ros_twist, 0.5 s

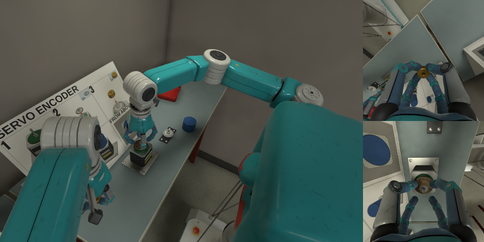R 492 16 115, 0 0 -100, -70 72 0, 37, tips 0 -25 123, 25 0 123, 0 25 123, -25 0 123. L 457 255 174, 0 0 -100, -13 99 0, 16, tips 0 14 122, 15 0 122, 0 -15 122, -15 0 122. Base. Camera 250 383 644, 21 -69 -69, -90 -42 14

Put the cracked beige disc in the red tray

right_twist: {linear: {x: 0.000, y: -0.004, z: -0.021}, angular: {x: 0.00, y: 0.00, z: 0.00}}
right_gripper: {position: 0.037}
right_thumb: {thumb_x: 0.000, thumb_y: 0.000, thumb_z: 0.000}
right_index: {index_x: 0.000, index_y: 0.000, index_z: 0.000}
right_middle: {middle_x: 0.000, middle_y: 0.000, middle_z: 0.000}
right_ring: {ring_x: 0.000, ring_y: 0.000, ring_z: 0.000}
left_twist: {linear: {x: 0.000, y: 0.000, z: 0.000}, angular: {x: 0.00, y: 0.00, z: 0.00}}
left_gripper: {position: 0.001}
left_thumb: {thumb_x: 0.000, thumb_y: 0.000, thumb_z: 0.000}
left_index: {index_x: 0.000, index_y: 0.000, index_z: 0.000}
left_middle: {middle_x: 0.000, middle_y: 0.000, middle_z: 0.000}
left_ring: {ring_x: 0.000, ring_y: 0.000, ring_z: 0.000}
cmd_vel: {linear: {x: 0.000, y: 0.000}, angular: {z: 0.000}}
